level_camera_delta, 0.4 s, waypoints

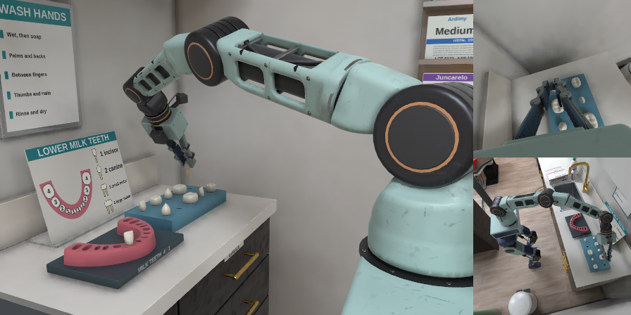R -142 250 1151, 28 76 59, 90 1 -44, 14. Base. Camera 1232, 0 21 98, 100 1 0

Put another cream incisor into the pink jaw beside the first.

R478482339500508498494 B500500500
